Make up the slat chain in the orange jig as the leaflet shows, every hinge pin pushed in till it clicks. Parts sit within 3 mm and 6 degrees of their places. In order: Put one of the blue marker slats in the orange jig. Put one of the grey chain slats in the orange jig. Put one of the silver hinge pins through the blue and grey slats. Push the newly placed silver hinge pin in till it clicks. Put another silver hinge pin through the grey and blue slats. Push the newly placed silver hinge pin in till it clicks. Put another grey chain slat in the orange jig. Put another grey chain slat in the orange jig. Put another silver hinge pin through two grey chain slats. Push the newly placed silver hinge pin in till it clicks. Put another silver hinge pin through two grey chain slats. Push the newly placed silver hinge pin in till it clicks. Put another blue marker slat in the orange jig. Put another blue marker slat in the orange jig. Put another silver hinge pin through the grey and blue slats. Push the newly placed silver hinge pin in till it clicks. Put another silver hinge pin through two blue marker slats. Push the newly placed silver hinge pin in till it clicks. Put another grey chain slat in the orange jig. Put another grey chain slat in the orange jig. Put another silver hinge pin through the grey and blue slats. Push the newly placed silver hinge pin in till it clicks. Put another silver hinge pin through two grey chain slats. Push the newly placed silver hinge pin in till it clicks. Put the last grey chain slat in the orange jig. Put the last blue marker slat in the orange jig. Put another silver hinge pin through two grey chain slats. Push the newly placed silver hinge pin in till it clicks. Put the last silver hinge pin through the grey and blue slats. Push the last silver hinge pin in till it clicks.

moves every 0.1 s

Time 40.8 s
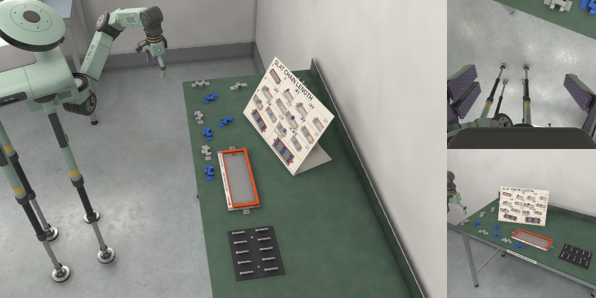C546 R430804657500600500544500410120e373786711

hold
B500499500
B500495500
B501490500
B502486500
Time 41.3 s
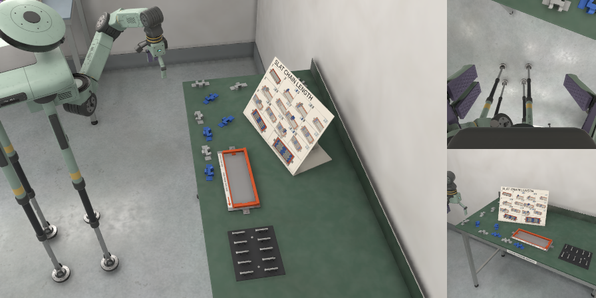C546 R431804655500600500544500410120e373786710

B502481500
B502476500
B502472501
B503469501
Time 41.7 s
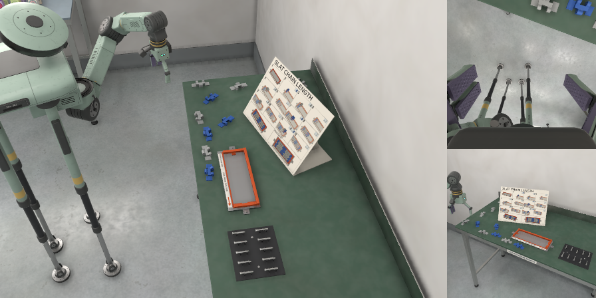C546 R436804647500600500544500410120e378786701

B503466500
B503463500
B503460500
B504458501
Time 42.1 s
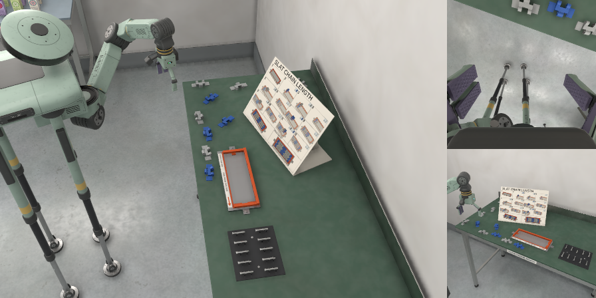C546 R444804633500600500544500410120e386786688

B504458501
B504456501
B504456500
B504455500
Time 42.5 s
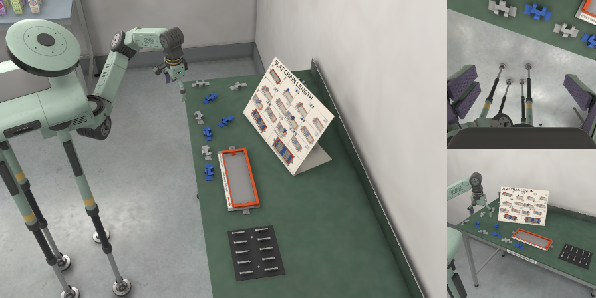C546 R453804618500600500544500410120e396786672

B504457500
B504458501
B504460500
B503462500
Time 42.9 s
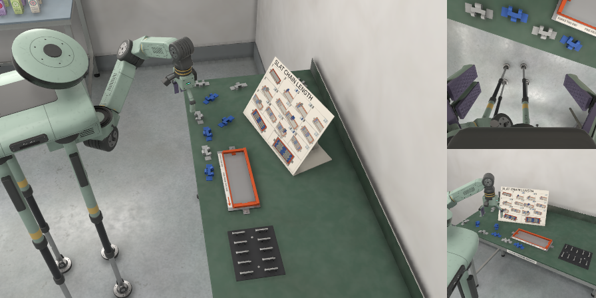C546 R463804602500600500544500410120e405786657

B503466500
B503468501
B503472501
B502476500
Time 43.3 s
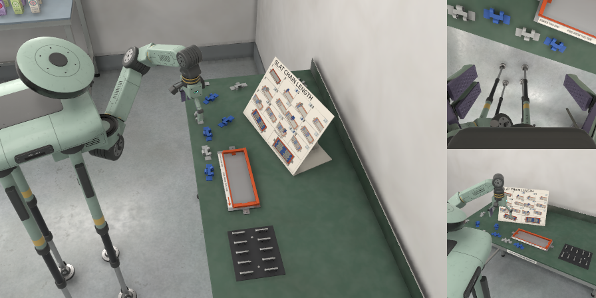C546 R470804591500600500544500410120e412786645

B501481500
B501485500
B501489500
B501494500
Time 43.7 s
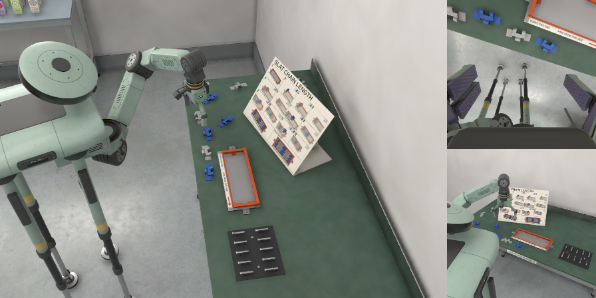C546 R474804585500600500544500410120e416786639

hold
hold
R500502504500495500460
R501504508500487500460
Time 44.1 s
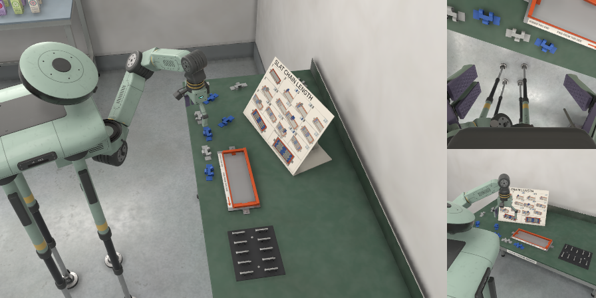C546 R474804585500600500547500412120e416786639

R502507515500476500460
R503510522500465500460
R503513527500458500460e481501507
R503514530500454500460e481503508
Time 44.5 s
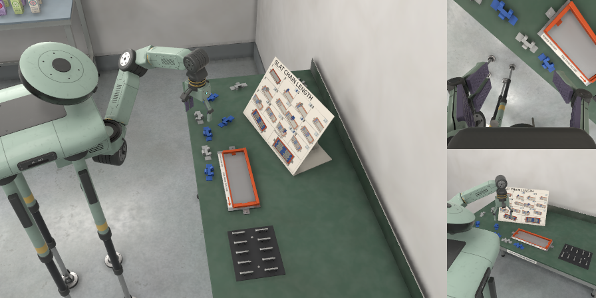C546 R475808593500600500582500443090e408785641

R503514531500453500466e486508510
R503514530500452500500e485505507
R504515530500452500500e486506507
R503514531501452500500e487505506
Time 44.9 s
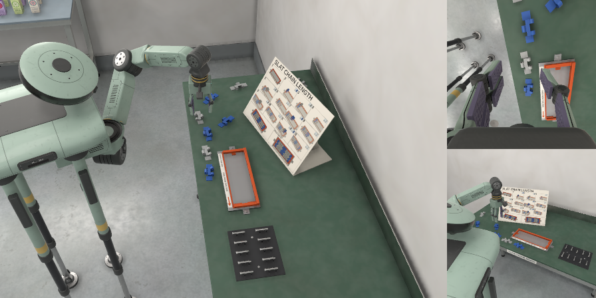C546 R477814606500600499600500510056e402787644

R503514531501452500500e489507507
R504514531501452499500e490507506
R504514530500453499500e489504504
R503514530500452500500e492507505
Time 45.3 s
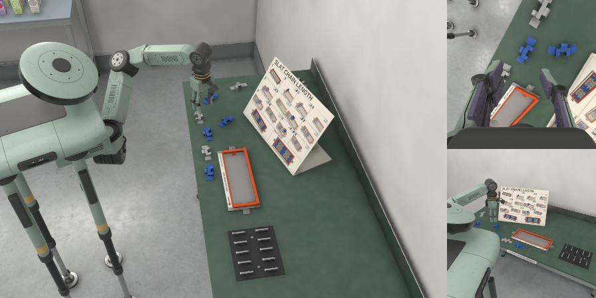C546 R478821620500600500569500572056e397790647

R503514530500452500500e492504503
R504515531501452500500e495509506
R503514531501452500500e495506505
R503514530500453500500e494500501
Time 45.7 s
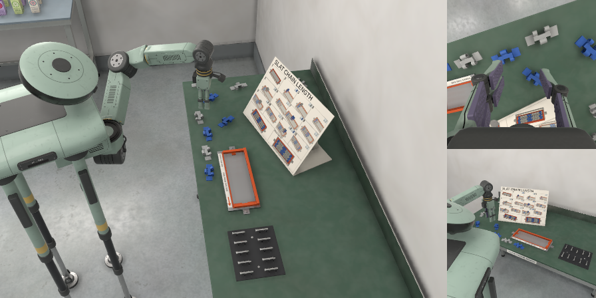C546 R480827633500600500505500600056e395793649

R503514531500452500500e496506503
R503514530501453500500e499508504
R504515530501452500500e498503502
R504514530501452499500e500507504
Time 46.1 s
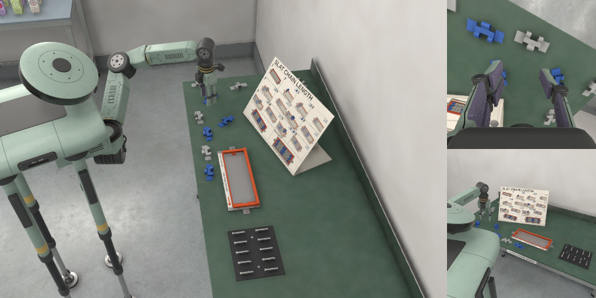C546 R481833646499600500438500578056e394794650

R503514530500452499500e501509505
R503515530500453500500e501504502
R503514530501453500500
R504513530501452500500e504501500
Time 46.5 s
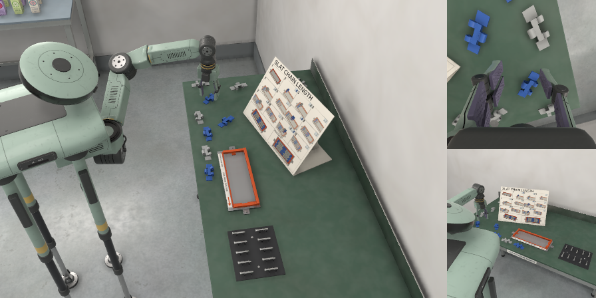C546 R483839659500600500402500519056e395797651

R504513530500453500500e505511504
R504515530500453500500e506511504
R503518528501455500500e505506502
R503518526501459500500e503505501
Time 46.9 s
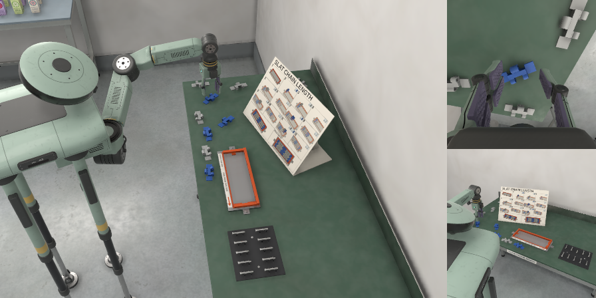C546 R484845670500600499409499460056e398800652

R502519519501471500500
R501519511500482500500
R500513504500492500500
R500504501
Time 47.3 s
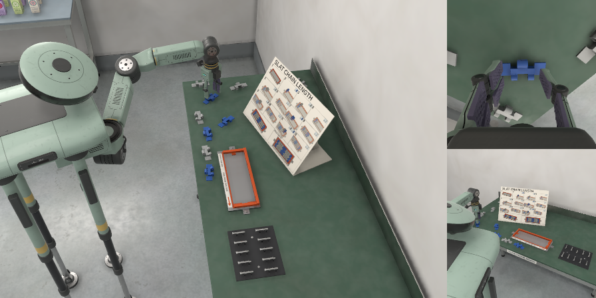C546 R485853677499600499431499428056e399803653

R500500500501500499500
hold
R500499500500500500500
hold
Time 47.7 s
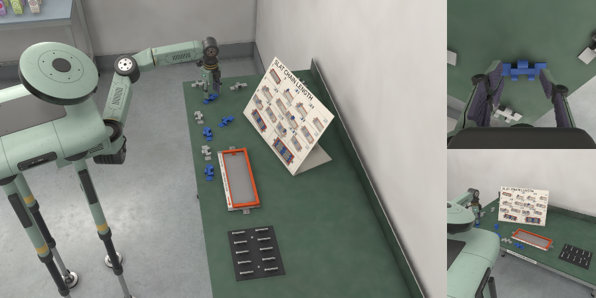C546 R485853677500600500431500428056e398802653

R500500500
R499501500
R498507500500499500500
R498512500500499500495
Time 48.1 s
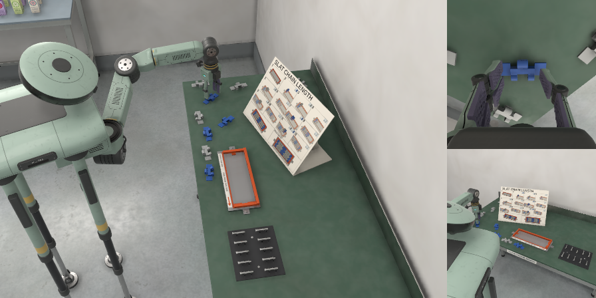C546 R484854677500600500431500427056e398803653

R498513500500499500500
R499511500
R500506500
R500502500
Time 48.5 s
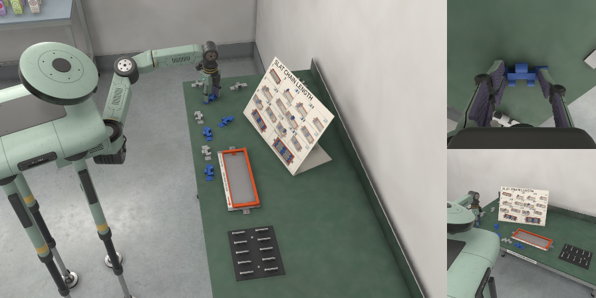C546 R484859677500600500432500427051e397805654

hold
R500500500500500500485
hold
hold
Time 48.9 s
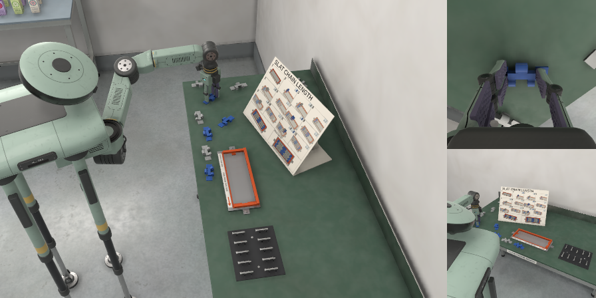C546 R484859677500600500432500427043e397805654

hold
hold
R500500500500500500491
hold
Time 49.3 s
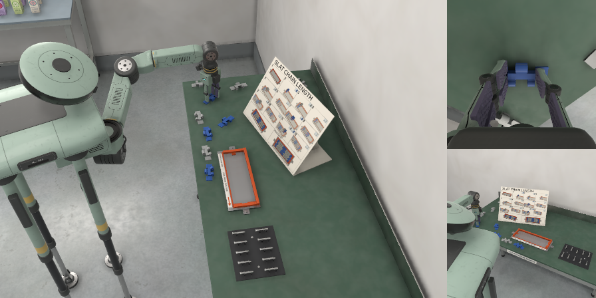C546 R484859677500600500432500427042e397805654

hold
R500486500
R500474499
R502473492500502500500
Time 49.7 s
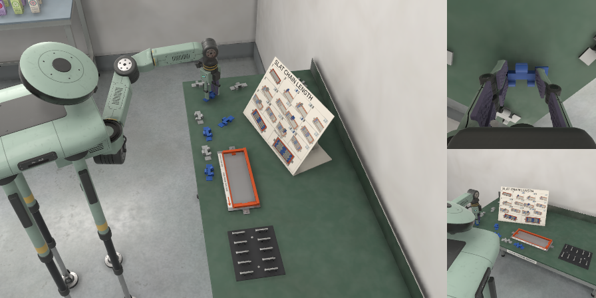C546 R484855677500600500432500427042e397802653

R505480483500504500500
R509488468500506500500
R512494453500509500500e506501500
R515498443500511500500e510508502
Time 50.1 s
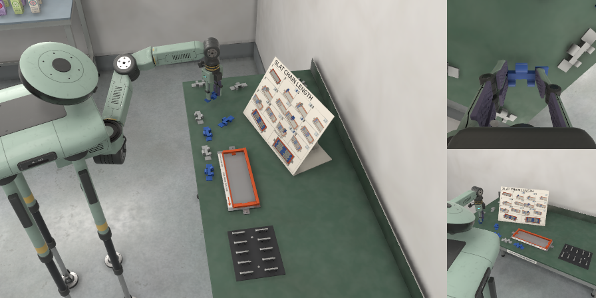C546 R487847664500600500426501433042e399799652

R517500438500512500500e515505500
R517500438499512501500
R517500435499513500500
R517500437499513500500
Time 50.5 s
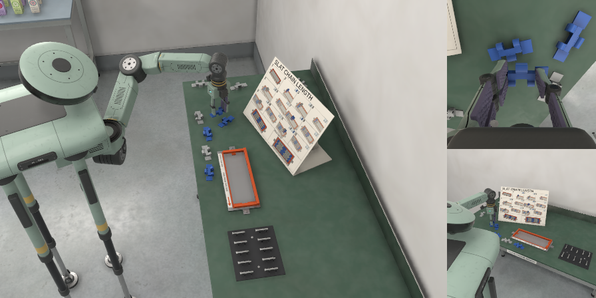C546 R494847641500600501416500446042e406799650

R517500437499512500500
R518500436499513500500e532498488
R517500437500513500500e538510490
R517500437500512500500e541513488
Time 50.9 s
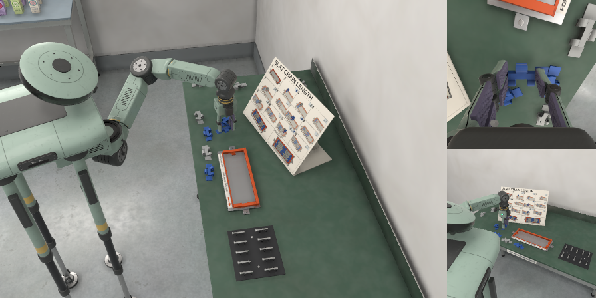C546 R502847610500600500406500465042e420800645

R517501437499512500500
R516502440499512500500
R514503446500511499500
R510506463500507499500
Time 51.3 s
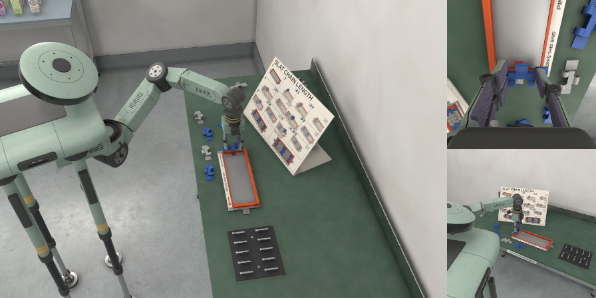C546 R508848587499600500402500480042e436800636

R506508478499504500500
R503506490499502500500
hold
hold
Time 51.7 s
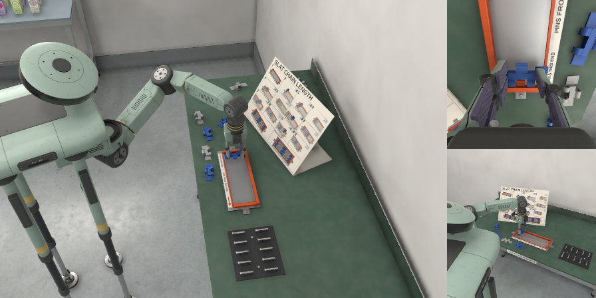C546 R510850579500600500401500486042e440801634

hold
R499503502
R498506504
R498508503
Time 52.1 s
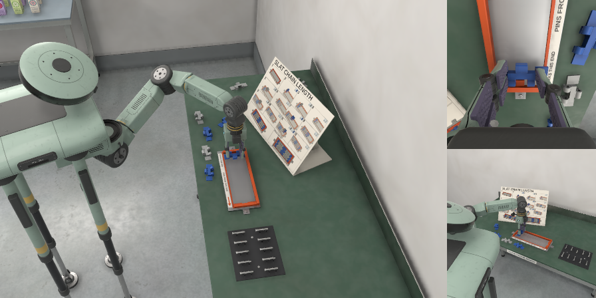C546 R510851579500600500401500486042e439802635

R499510501
R500509500
R500506500
hold
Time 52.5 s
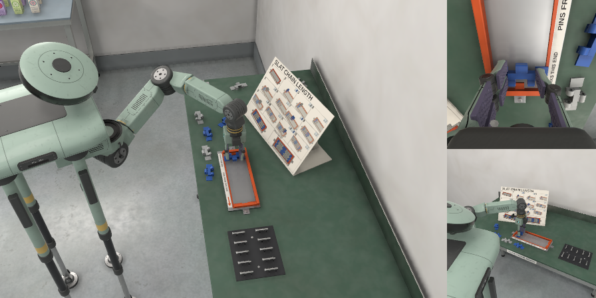C546 R509855580500600500401500485042e439803636

R500501500
hold
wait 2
R502500500
R504500501
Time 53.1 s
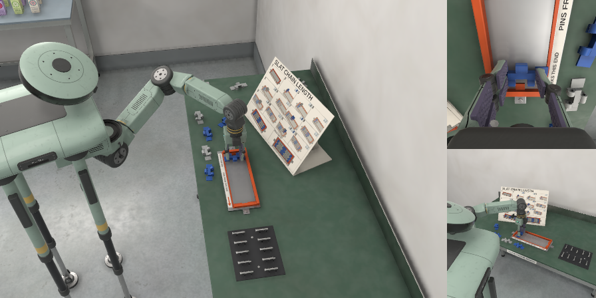C546 R510855580500600500401500486042e439803636

R503502501
R501504502
R500503503
R499502505
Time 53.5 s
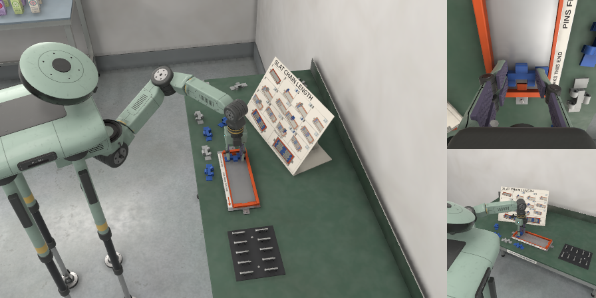C546 R510856581500600500401500485042e439804636

R499501506
R499500505
R499500505
R499501505
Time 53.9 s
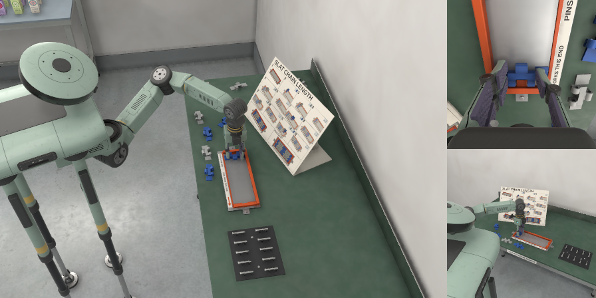C546 R510857583500600500401500486042e438804637

R500501504
hold
hold
hold
R500500500500500500510
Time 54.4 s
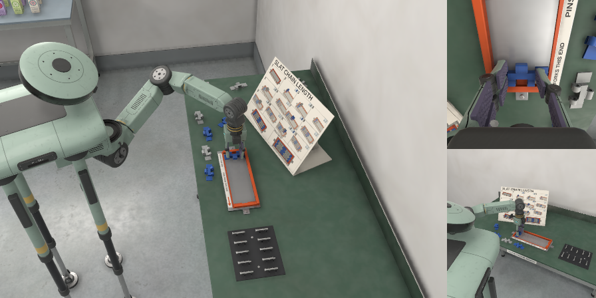C546 R510857584500600500401500485042e437804637

R500500500500500500508
hold
hold
R500494500
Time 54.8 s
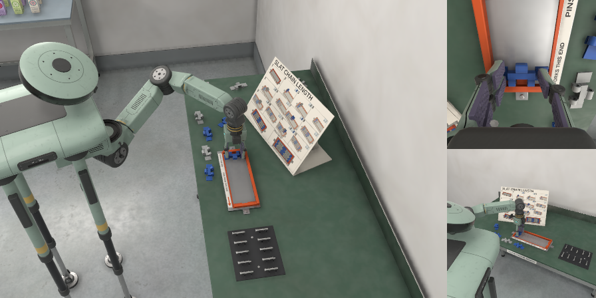C546 R510856584500600500401500486050e437804637

R500482500e500495498
R499476503e498493498
R496481510e493494502
R493489523500500500506
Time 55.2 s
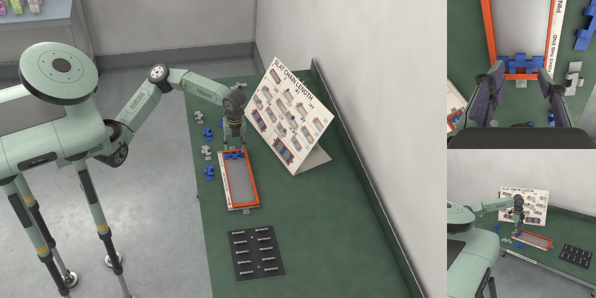C546 R509848587500600500401500486050e436802637

R488494537
R484497549
R481499557
R481501559
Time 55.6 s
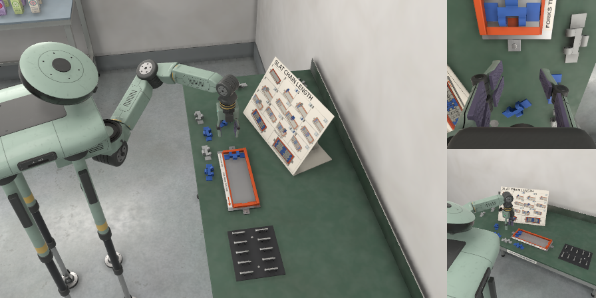C546 R503847605501600500401501486056e423802645

R480501560500499501500e466509518
R480500559e469510515
R480500560e469509513
R480500561
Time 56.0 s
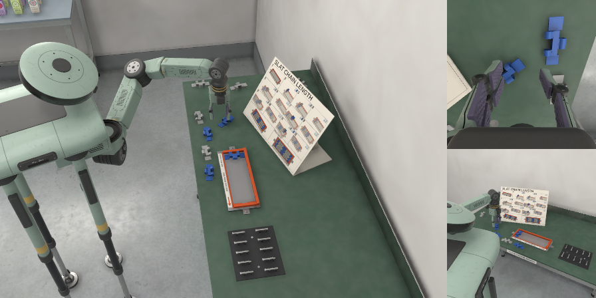C546 R493847634500600499401500485056e409807652

R481500559
R481500560501499500500
R480501560
R480500560
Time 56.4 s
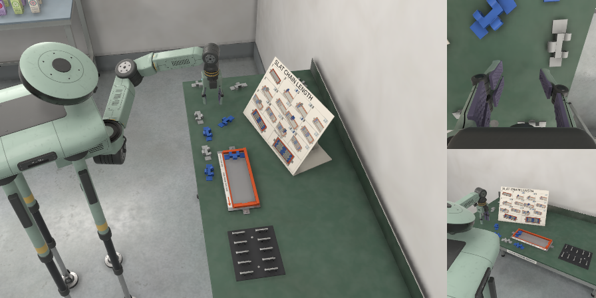C546 R485847660500600500401500484056e399809655

R481500560
R481500559
R480500561501499500500
R482502556
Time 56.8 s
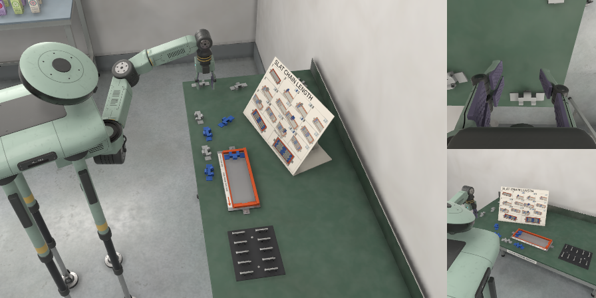C546 R476847686500600500401500483056e395810656

R483504554
R487509542
R492514528
R496512515
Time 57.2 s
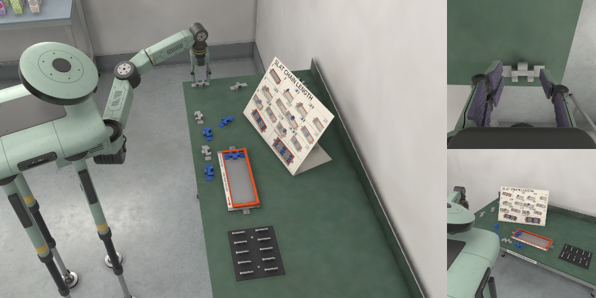C546 R471852702500600500401500483056e396813657

R499506505
hold
hold
hold
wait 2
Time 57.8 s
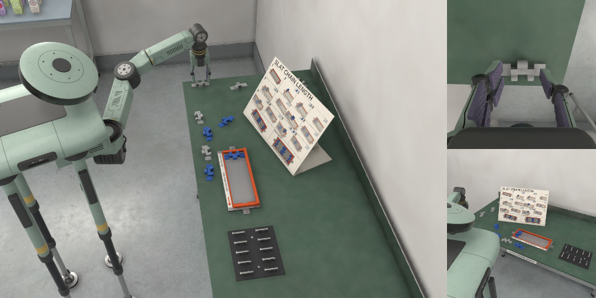C546 R471852702500600500401500483056e396813657

R501500500
hold
hold
hold
R498507502
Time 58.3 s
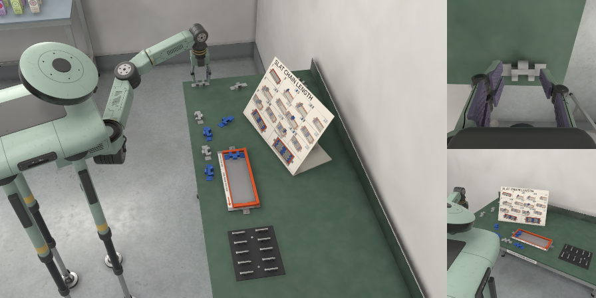C546 R471852702500600500401500483056e396813657

R497515503500500500495
R498516503
R499512501
hold
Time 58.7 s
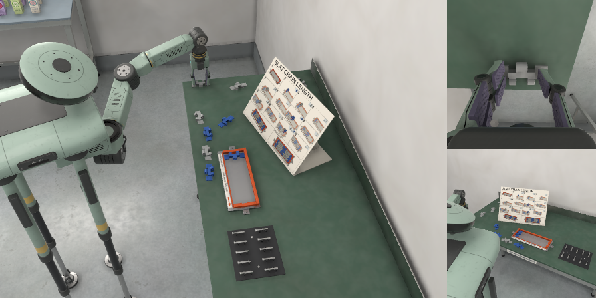C546 R471858703500600500401500483051e395816658

R500502500
hold
R500500500500499500485
hold
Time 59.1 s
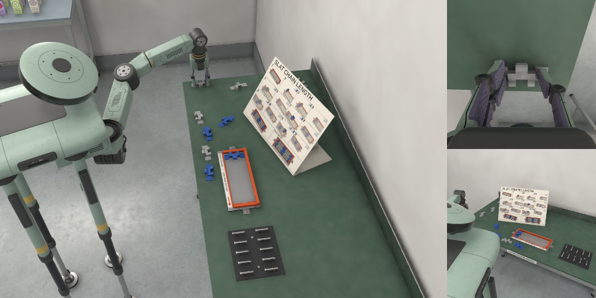C546 R470858703500600500402500482048e395816658

hold
hold
hold
hold
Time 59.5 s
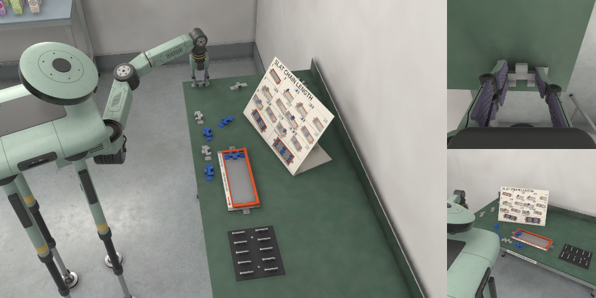C546 R470858703500600500402500482042e395816658

R500500500500500500492
hold
hold
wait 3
R500487500
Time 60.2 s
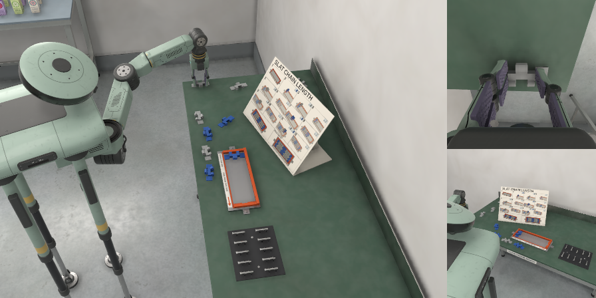C546 R470858703500600500402500482042e395816658

R501474499
R502472493
R505480484
R509488470e497497500
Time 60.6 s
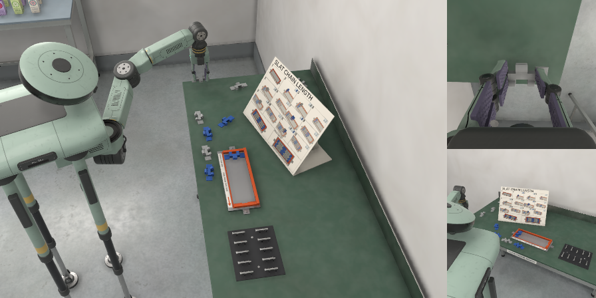C546 R472848700500600501402500482042e396811656

R513494457499501500500
R516499448499501500500
R518500443
R519500441
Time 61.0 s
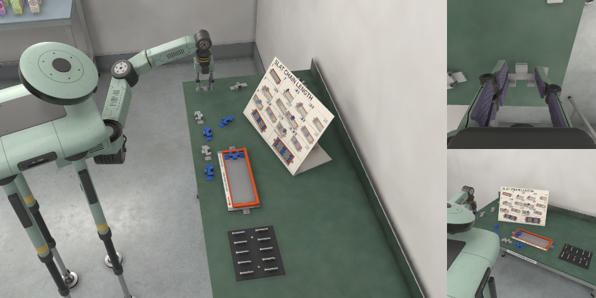C546 R478847679500600501401500483042e394811656

R519500441
R518500440499501500500
R518500440
R519500441
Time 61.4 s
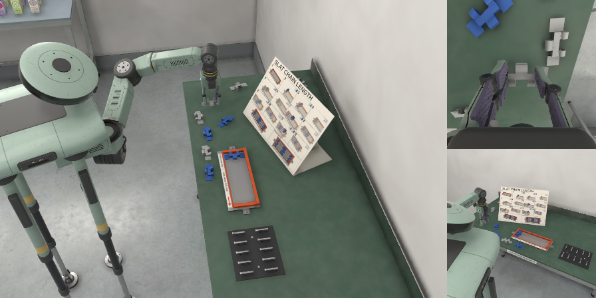C546 R486847654500600501401500484042e398808655

R519500440
R519500440e526495493
R519500440e529496492
R518500441e531494489
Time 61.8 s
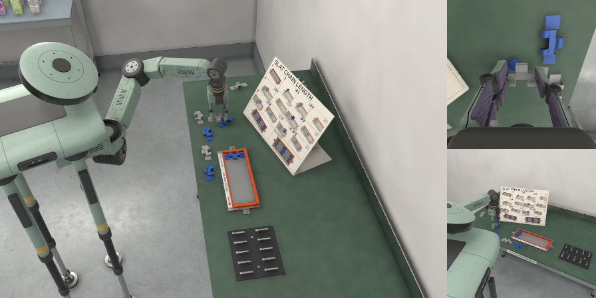C546 R494847628500600501401500484042e409806652

R518500440499501500500e533493486
R518500442e534493484
R519500441e535493482
R518500442e536493479
